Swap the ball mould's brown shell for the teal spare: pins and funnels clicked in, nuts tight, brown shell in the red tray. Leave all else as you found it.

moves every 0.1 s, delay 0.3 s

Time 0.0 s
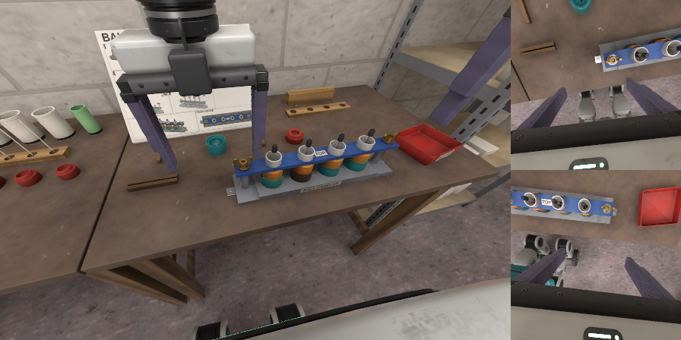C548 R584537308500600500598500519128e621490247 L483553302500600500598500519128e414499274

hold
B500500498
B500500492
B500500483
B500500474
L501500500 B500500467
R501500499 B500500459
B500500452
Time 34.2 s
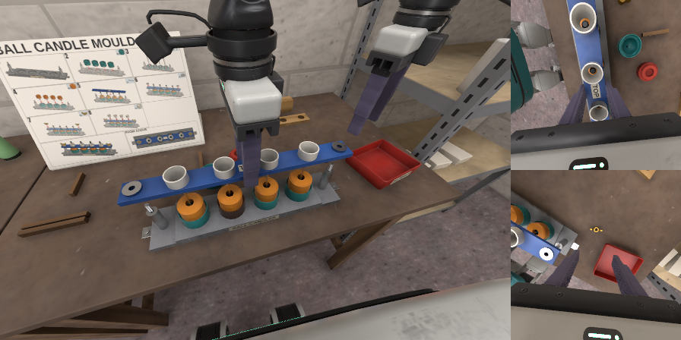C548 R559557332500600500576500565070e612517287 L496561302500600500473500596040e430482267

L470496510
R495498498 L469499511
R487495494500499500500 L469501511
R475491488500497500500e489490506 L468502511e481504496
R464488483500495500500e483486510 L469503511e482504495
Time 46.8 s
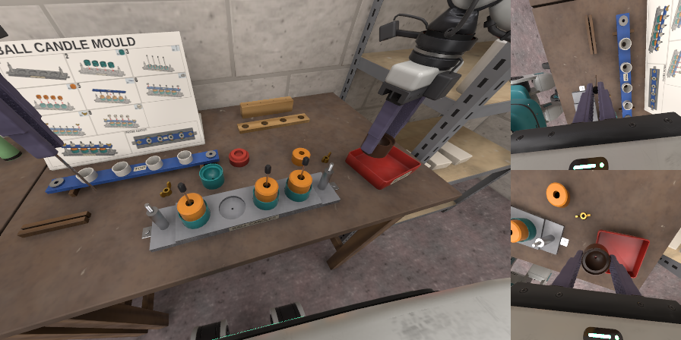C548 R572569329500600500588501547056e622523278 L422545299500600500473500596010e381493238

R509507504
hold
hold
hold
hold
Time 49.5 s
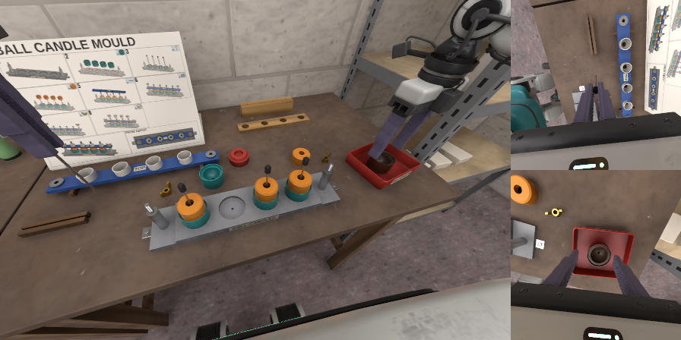C548 R581575333500600501591500542074e625527274 L422545299500600500473500596010e381493238

R445497494500493500500e474488526
R444499494500492500500e472488525
R445500494500492501500e469490525
R445502494500492501500
R445504494500493501500
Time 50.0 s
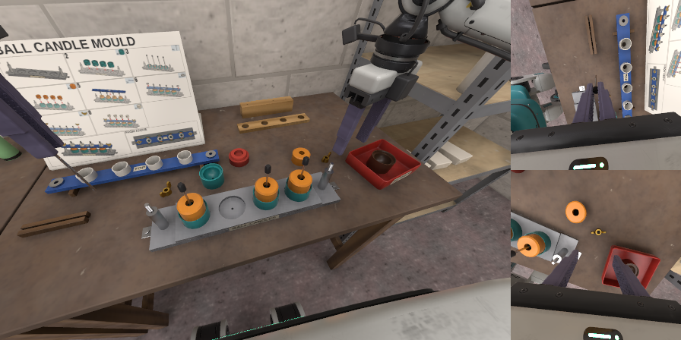C548 R553569330501600500584499554074e614521287 L422545299500600500473500596010e381493238

R445505494500493501500
R446506494500492501500
R445506495500492501500e456496518
R445507494500492501500e454495515
R446508494500493501500
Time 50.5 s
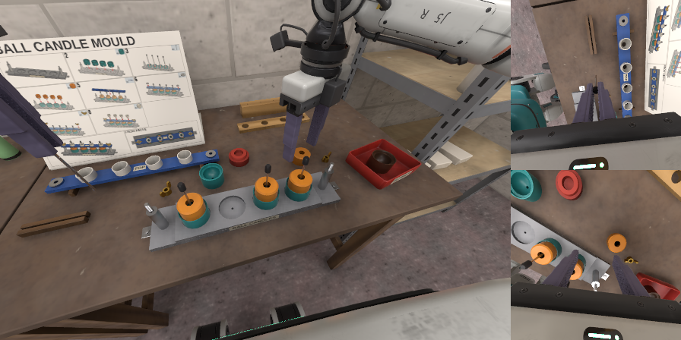C548 R523571327501600500575499566074e594517301 L422544299500600500473500596010e381493238

R446508494501493501500
R446508494501492501500
R447508494500492500500
R450508495500493500500
R461507497501495501500
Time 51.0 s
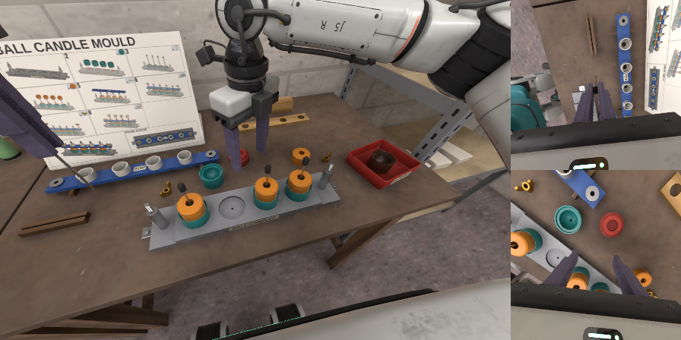C548 R493575323500600500565500576074e569516309 L422545299500600500473500596010e381493238

R474505498501496501500
R488503499
hold
hold
hold
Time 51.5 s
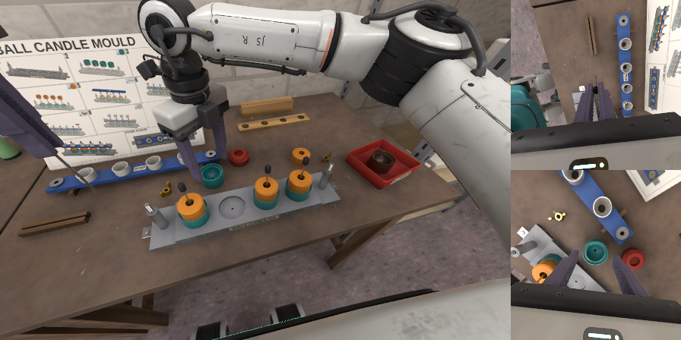C548 R472579321501600500556500583074e546518308 L422545299500600500473500596010e381493238

hold
hold
R500508501
R500517501
R500520500
R500517500
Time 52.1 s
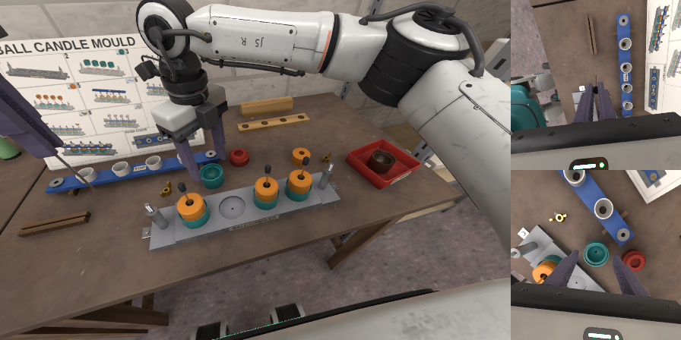C548 R472579321500600500556500583074e545518308 L422545299500600500473500596010e381493238

R500512500
R500507500500500500460
R500505500500500500460
R500503500500500500460
hold
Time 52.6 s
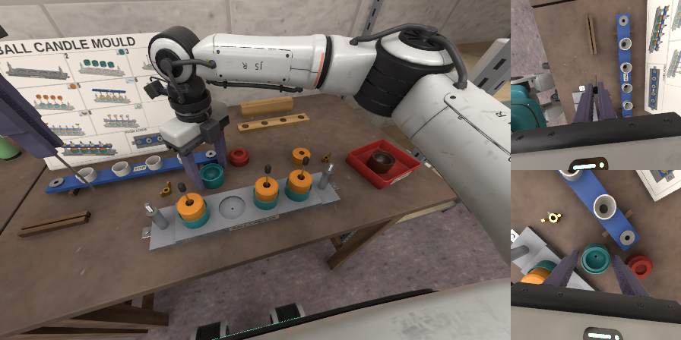C548 R472587322500600500557500582074e546522309 L422545299500600500473500596010e381493238

hold
R500500500500500500460
R500500500500500500490
R500500500500500500490
R500500500500500500490
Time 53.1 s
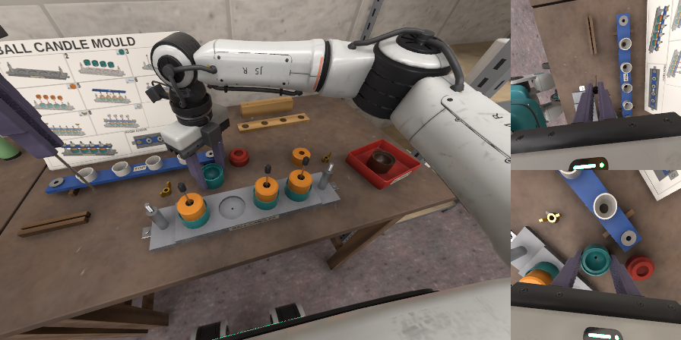C548 R472589322500600500557499582057e546523309 L422545299500600500473500596010e381493238

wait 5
R501490499
R502480498500499500500
R505473492500498500500e505484498
R510472484500498500500e511482498
R517479474500497500500e519486499
R522488466499497500500e524491500
R524499463499497500500
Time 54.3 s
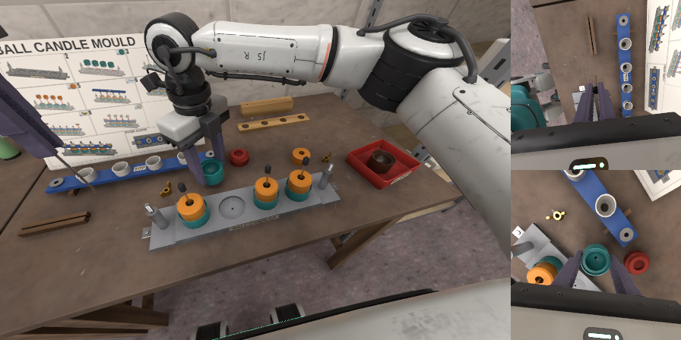C548 R473582320500600501555500583057e547519309 L422545299500600500473500596010e381493238

R523508464499497499500
R516513474499497499500
R509513486
R504509494
hold
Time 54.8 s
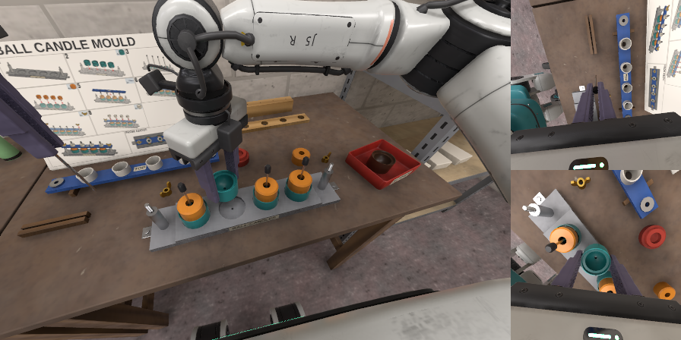C548 R484577303500600501551499586057e559515309 L422545299500600500473500596010e381493238

hold
R500500500
R500501500
R500505500
R500510500
R500510500
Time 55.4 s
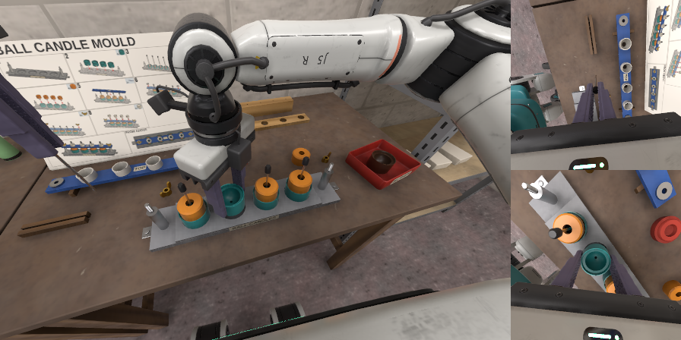C548 R486581299500600500549500587057e561517309 L422545299500600500473500596010e381493238

R500508500500500500513
R500506500
R500504500
hold
hold
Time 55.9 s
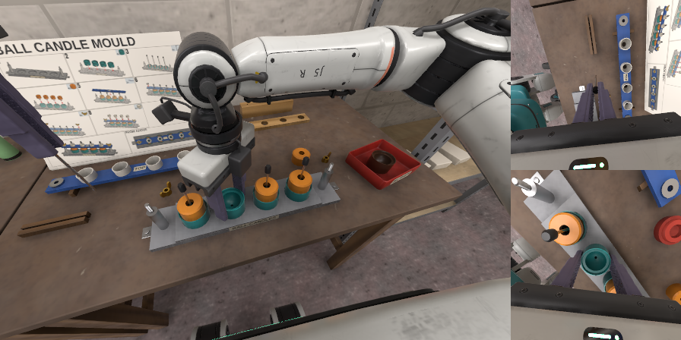C548 R486585299500600500549500587057e561519310 L422545299500600500473500596010e381493238

hold
hold
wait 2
R500488500
R500475500 L502500500
R503463503500501500500 L511498500
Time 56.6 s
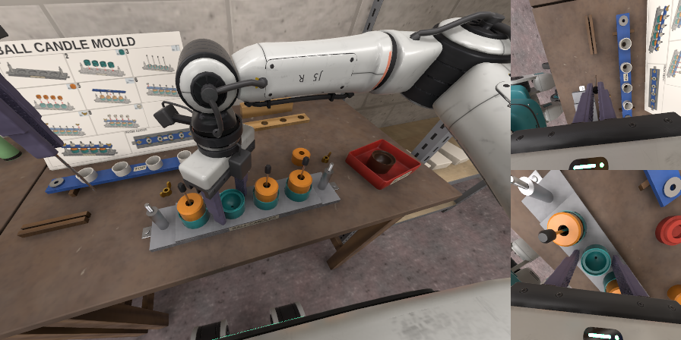C548 R486586299500600500549500587070e561519310 L422545299500600500473500596010e381493238

R508458507500503500500 L523496500e511489507
R517463515500505500500 L537495501e518484511
R525475523500505500500 L548495501
R534488531500505500500e532498495 L554495500
R539499536500506500500e536504495 L555496500
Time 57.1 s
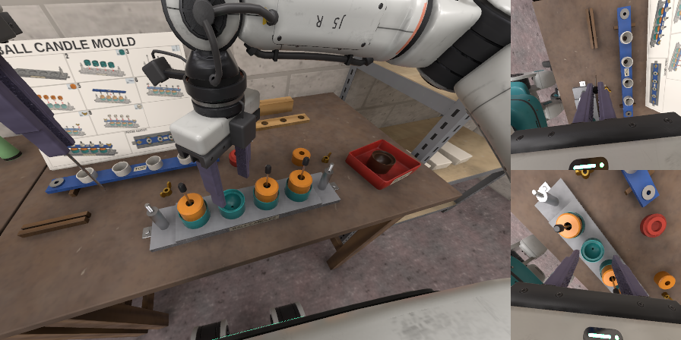C548 R489570301500600501552500585070e562513308 L429544299500600500473500596010e383491240

R541508537500506500500e535510495 L554497500
R541514537500505499500 L554499501
R540518536500506499500 L555502500
R538519535501506500500 L554505500e538490517
R537521534501506500500 L550511500
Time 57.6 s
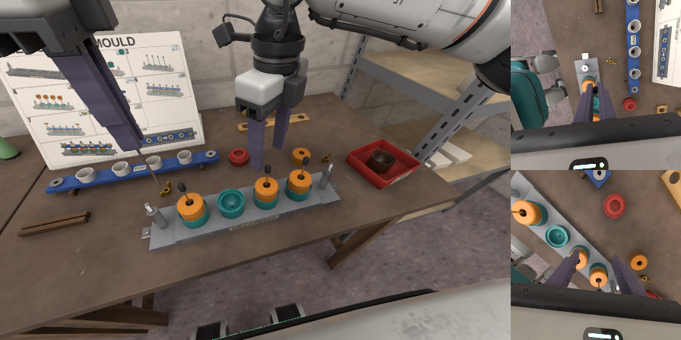C548 R508567319499600500561500579070e579513306 L458541299499600499473500596010e399481250

R535521532500505499500 L544517500
R527518524500504499500 L529524501
R518513516501503500500 L514528501
R508506508 L505528500
L501525500
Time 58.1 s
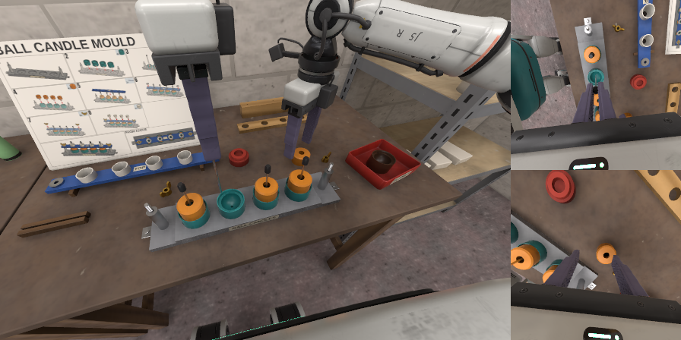C548 R528578337500600499568501573070e593521302 L484548299499600499473500596010e419478259

R500500500 L499517500e500502502
L499510500
L500506500
L500504500
hold
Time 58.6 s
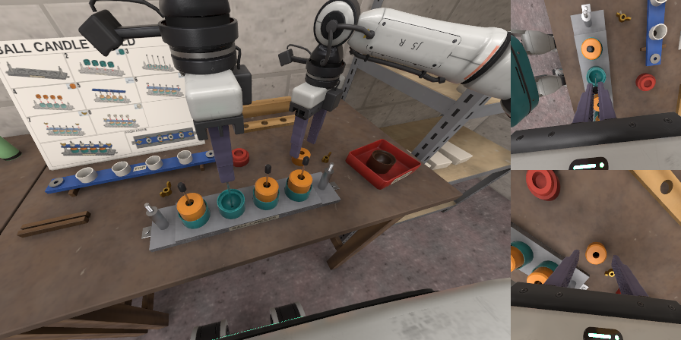C548 R532580340500600500570500572070e596523301 L486560299500600500473500596010e421481264

hold
hold
R500508501 L500504500
R500516501 L500507500
R500518500 L500509500
R500514500 L500509500
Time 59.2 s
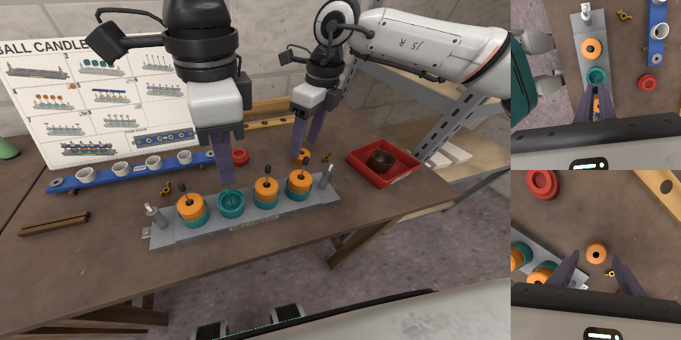C548 R532580340500600501570500571070e596523301 L487562299500600500473500596010e421481264

R500511500 L500509500
R500508501500500500460 L499509500
R500504501500500500460 L499509499
R500502500500500500460
L500503499
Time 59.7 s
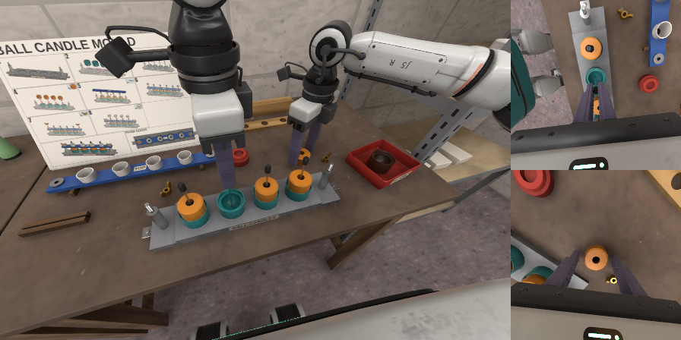C548 R532588340500600500570500572070e596527302 L487565299500600500473500596010e421482265

R500501500500500500460 L499501499
R500501500500500500490 L499499500
R500501500500500500490 L500498500
R500501500500500500490 L500498500
hold
